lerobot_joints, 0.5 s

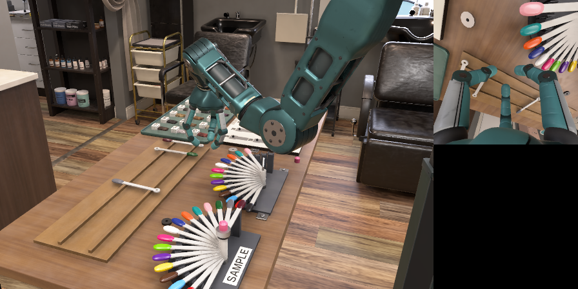R joints 35 19 101 -33 -96 -127, 402 -287 980, 4 2 -100, 13 99 2, 38, tips 0 -27 152, 24 14 153, -24 14 152. Torso joints 790. Base. Camera 208 641 1401, 16 -90 -42, -98 -18 0
{"j1.pos": 34.6, "j2.pos": 19.0, "j3.pos": 100.5, "j4.pos": -33.1, "j5.pos": -96.4, "j6.pos": -127.2, "grip.pos": 26, "thumb_x.pos": 0.0, "thumb_y.pos": -27.2, "thumb_z.pos": 152.4, "index_x.pos": 23.5, "index_y.pos": 13.6, "index_z.pos": 152.5, "middle_x.pos": -23.9, "middle_y.pos": 13.8, "middle_z.pos": 152.3, "t1.pos": 790.3, "forward.pos": 0.0, "left.pos": 0.0, "turn_left.pos": 0.0}

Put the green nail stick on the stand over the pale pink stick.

{"j1.pos": 30.4, "j2.pos": 38.4, "j3.pos": 60.5, "j4.pos": -37.1, "j5.pos": -83.6, "j6.pos": -111.2, "grip.pos": 26, "thumb_x.pos": 0.0, "thumb_y.pos": -28.0, "thumb_z.pos": 152.5, "index_x.pos": 23.8, "index_y.pos": 13.4, "index_z.pos": 152.5, "middle_x.pos": -24.0, "middle_y.pos": 13.7, "middle_z.pos": 152.6, "t1.pos": 790.3, "forward.pos": -0.3, "left.pos": 0.0, "turn_left.pos": 0.0}
